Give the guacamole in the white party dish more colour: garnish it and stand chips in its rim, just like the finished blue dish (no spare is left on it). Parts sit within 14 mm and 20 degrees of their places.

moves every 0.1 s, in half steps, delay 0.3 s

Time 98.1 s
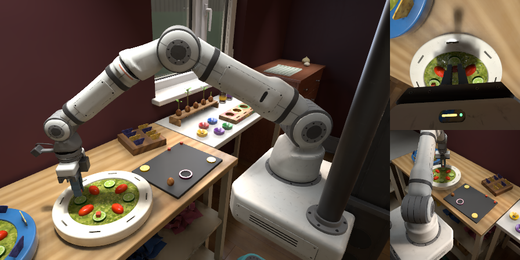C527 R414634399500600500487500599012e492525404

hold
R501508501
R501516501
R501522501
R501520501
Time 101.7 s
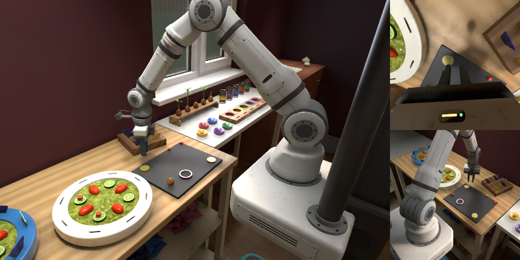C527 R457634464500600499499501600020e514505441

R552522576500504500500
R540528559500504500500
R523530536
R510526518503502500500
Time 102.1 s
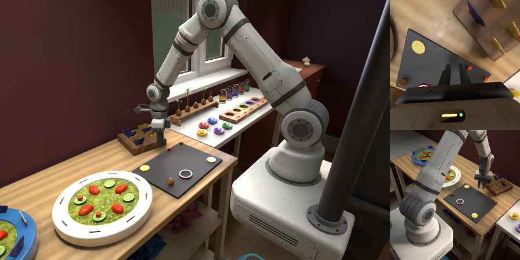C527 R470636483500600500502500600020e519506452

R503514506
R503504500
hold
hold
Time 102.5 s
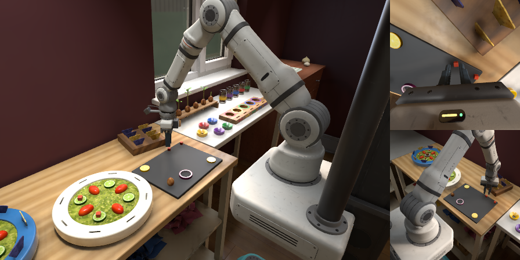C527 R475642490500600500504500600020e519509456

R499510501500498500500
R499520501500494500500
R499526501
R500524500
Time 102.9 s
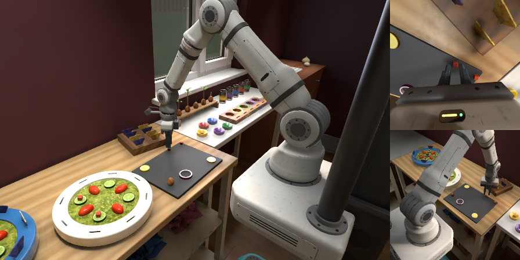C527 R475642490500600500504500600020e519509456

R500518500
R500510500
R500504500
hold
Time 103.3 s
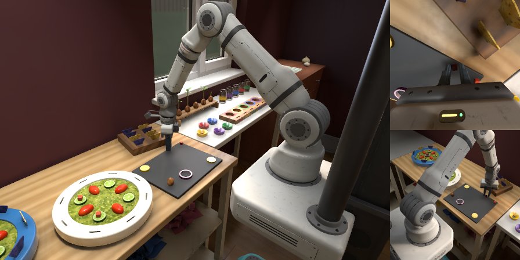C527 R475647490500600500501500600020e517513458

hold
R500500500500500500491
hold
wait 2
R501498499
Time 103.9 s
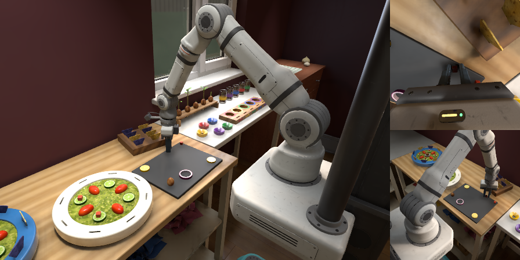C527 R474648490500600500501500600020e516513458

R501488499
R499476496
R490464485500498500500
R480456469500496500500
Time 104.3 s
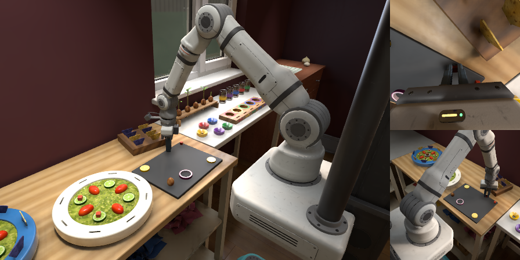C527 R475648490500600500501500600012e516513458

R465456444499496499500
R452462423499496499500
R444472412500496500500
R441480409500494500500
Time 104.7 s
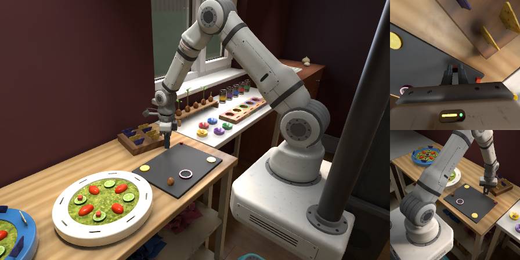C527 R472640485500600500500500600012e518507452

R441488409500494500500
R441492406
R441492406499496501500
R442492407499494501500
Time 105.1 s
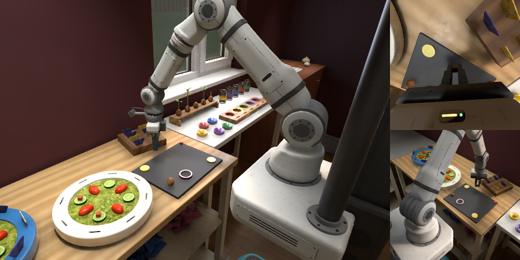C527 R460635467500600500496500600012e513505440

R442494407500494500500
R442494407500494500500
R439494407
R442496410499496501500
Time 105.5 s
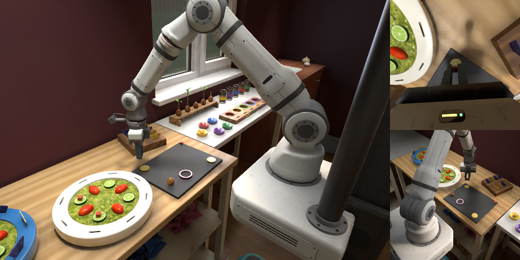C527 R449634450500600500493500600012e509506432

R449502420499496501500
R460504435500496500500
R473508457
R484508473499498501500
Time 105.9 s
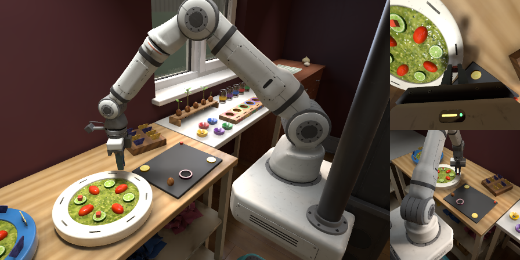C527 R437633431500600501490499599012e503510421

R494506489
hold
R500500500
R500500500
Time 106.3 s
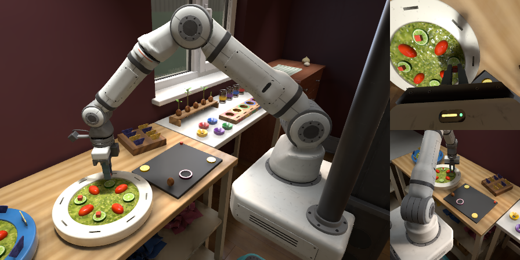C527 R430634420500600501488500599012e500514415

R500502500
R500514500
R500526500
R500524500
R500516500
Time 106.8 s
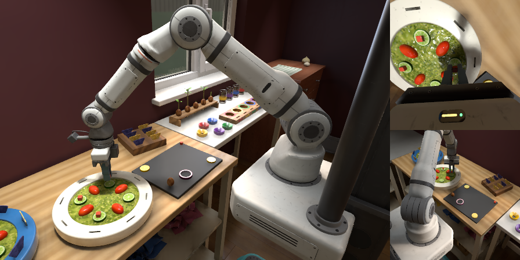C527 R430634420500600500488500599012e500514415

hold
R500502500
hold
hold
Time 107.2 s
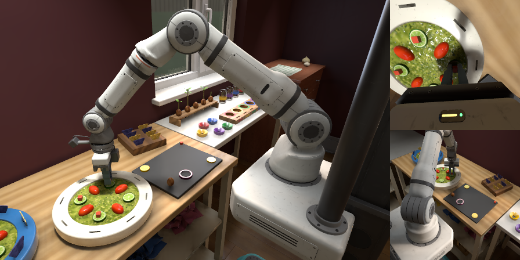C527 R430639420500600500488500599012e498517415

R500500500500500500508
hold
hold
hold
R500492500
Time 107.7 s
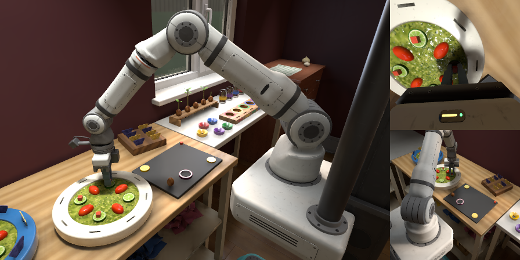C527 R430639420500600500488500599016e498517415

R500480500
R507472510500502500500
R520472528500504500500
R536478552500506500500
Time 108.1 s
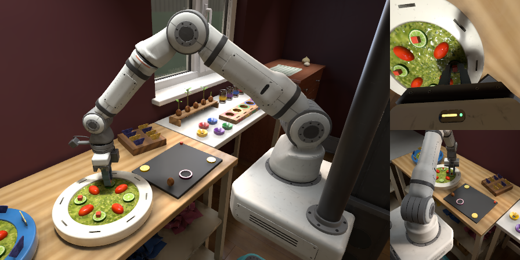C527 R430638420500600500488500599020e498516415

R549486573500508500500
R558494584501510499500
R561498587501510499500
R561498587500510500500
